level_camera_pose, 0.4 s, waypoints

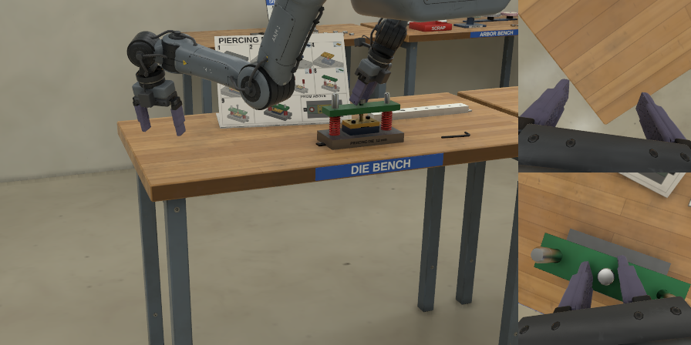R 282 439 1924, -33 90 28, 68 2 74, 37. L -245 450 1664, 12 97 22, 89 -1 -45, 94. Base. Camera 566, 0 32 95, 100 1 0
R570610731467590528568502574037 L439612666512597522589499455094 B500500500

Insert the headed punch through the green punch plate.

R571606731467590528568502574037
